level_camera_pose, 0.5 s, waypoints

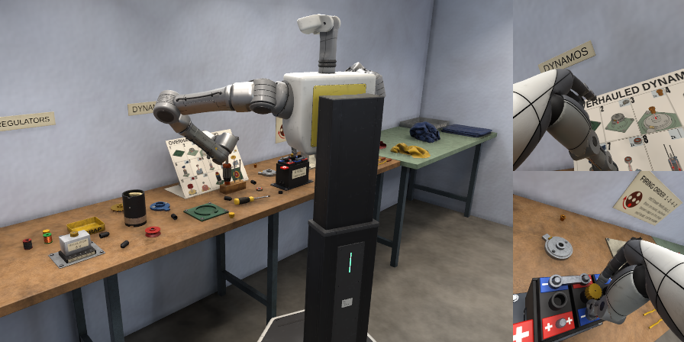R 203 573 2103, 0 100 0, -6 0 100, 11, tips 16 32 134, 16 71 136, 7 48 67, -11 47 60. L -266 498 1955, -38 69 62, 67 67 -34, 73, tips 9 10 133, 17 -110 135, 7 -47 80, -11 -44 71. Base. Camera 1538, 0 30 95, 100 -1 0
R551643776500600500494500600011t500500500i500500500m500500500r500500500 L434625739462569562567567466073t500500500i500500500m500500500r500500500 B500500500

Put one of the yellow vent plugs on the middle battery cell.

R551643776500600500406500534018t499495500i500503499 L434624739462569562567567466073t500499500i500498500r500500499
